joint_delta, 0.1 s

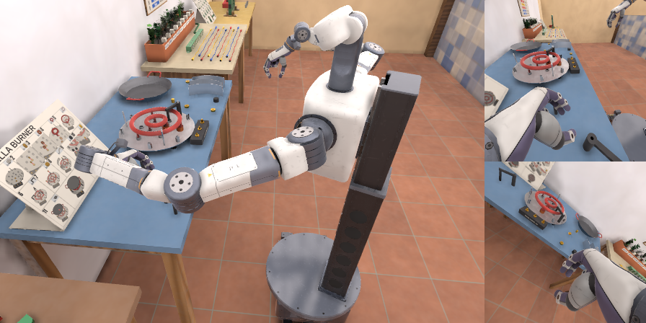R joints 97 99 -78 121 97 -69 3, 420 -410 219, 0 0 -100, 94 34 0, 34, tips 15 22 124, 24 71 125, 6 71 125, -10 40 66, -22 40 60. L joints 73 46 -62 47 121 -96 -42, 583 329 114, -49 -32 -81, -55 83 0, 36, tips 15 -21 124, 24 -72 126, 6 -72 125, -10 -40 66, -21 -39 60. Torso joints 620. Base. Camera -90 903 819, 36 -69 -63, -89 -46 -1

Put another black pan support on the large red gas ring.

R500500500500500500500499t500500500i500501500m500501500l500500500 L522470492491460494431501t500500500i500500500m500501500r500500500l500500500 B500500500
